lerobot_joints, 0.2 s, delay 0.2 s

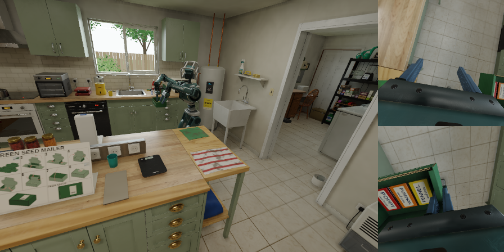R joints 118 41 -114 109 -71 80 62, 423 -167 171, -1 -1 -100, 1 -100 1, 9. L joints 125 62 -105 120 -94 79 60, 467 252 264, 50 0 -87, 1 -100 1, 85. Torso joints 455. Base. Camera 889 1943 770, -38 -83 -42, -92 39 6
{"right_j1.pos": 118.4, "right_j2.pos": 40.9, "right_j3.pos": -114.3, "right_j4.pos": 109.5, "right_j5.pos": -71.2, "right_j6.pos": 79.6, "right_j7.pos": 61.5, "right_grip.pos": 8, "left_j1.pos": 124.7, "left_j2.pos": 61.7, "left_j3.pos": -105.3, "left_j4.pos": 120.4, "left_j5.pos": -93.6, "left_j6.pos": 79.4, "left_j7.pos": 59.6, "left_grip.pos": 77, "t1.pos": 455.1, "forward.pos": 0.0, "left.pos": 0.0, "turn_left.pos": 0.0}

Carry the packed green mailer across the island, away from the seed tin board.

{"right_j1.pos": 118.3, "right_j2.pos": 41.0, "right_j3.pos": -114.1, "right_j4.pos": 109.3, "right_j5.pos": -71.0, "right_j6.pos": 79.5, "right_j7.pos": 61.3, "right_grip.pos": 0, "left_j1.pos": 124.6, "left_j2.pos": 61.7, "left_j3.pos": -105.4, "left_j4.pos": 120.2, "left_j5.pos": -93.7, "left_j6.pos": 79.4, "left_j7.pos": 59.5, "left_grip.pos": 77, "t1.pos": 455.2, "forward.pos": 46.4, "left.pos": -30.7, "turn_left.pos": 7.3}
